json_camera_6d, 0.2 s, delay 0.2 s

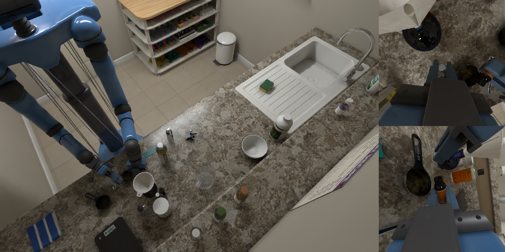R -385 305 1178, 80 59 12, 21 -10 -97, 23. L -278 287 1193, 5 81 59, -100 5 1, 20. Base. Camera 1215, -4 -52 -86
{"right": {"position": [-0.385, 0.305, 1.178], "rotation": [0.564, -0.801, 0.202, 0.212, -0.096, -0.973], "gripper": 0.023}, "left": {"position": [-0.278, 0.287, 1.193], "rotation": [0.020, 0.587, -0.810, -0.999, 0.051, 0.013], "gripper": 0.020}, "base": [0.000, 0.000, 0.000]}

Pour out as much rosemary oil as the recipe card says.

{"right": {"position": [-0.385, 0.305, 1.177], "rotation": [0.559, -0.802, 0.212, 0.222, -0.102, -0.970], "gripper": 0.017}, "left": {"position": [-0.278, 0.287, 1.193], "rotation": [0.020, 0.587, -0.810, -0.999, 0.051, 0.013], "gripper": 0.014}, "base": [0.000, 0.000, 0.000]}
